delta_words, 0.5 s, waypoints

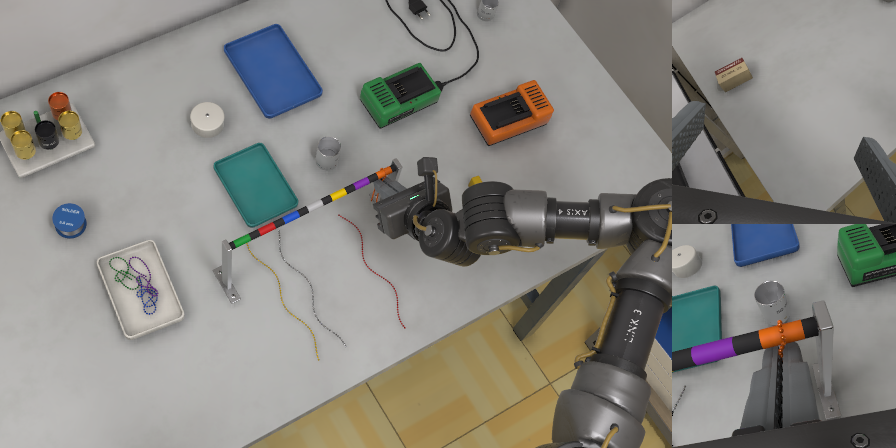R 222 1380 734, -38 60 71, 88 0 47, 2. L -413 1308 100, -6 52 85, 88 43 -21, 110. Camera 1511, 9 90 43, 99 -10 0

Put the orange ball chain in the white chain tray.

R right 3 up 3 near 6 ccw 1 close 2 L right 0
